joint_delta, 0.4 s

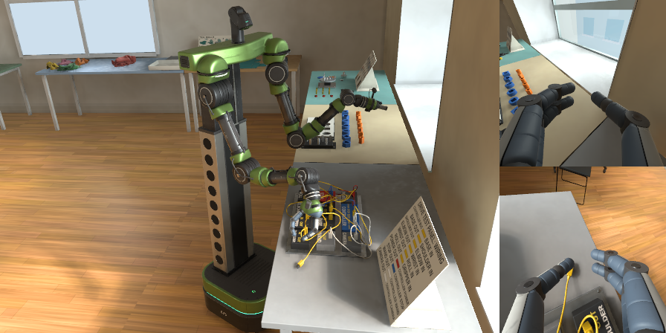R joints 1 20 89 -22 -72 145, 637 -368 135, -5 -68 -73, -94 -23 27, 25, tips 0 -21 146, 12 20 147, -12 20 147. L joints 38 8 126 0 -64 99, 470 636 348, 15 93 -35, 98 -20 -10, 24, tips 0 21 145, 12 -20 146, -12 -20 147. Torso joints 671. Base. Camera 1507 -1566 1147, -61 66 -43, 75 66 -6

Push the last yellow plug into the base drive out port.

R500499501501500500500 L500500500499500501499t500500500i500500499m500500499 B500495522
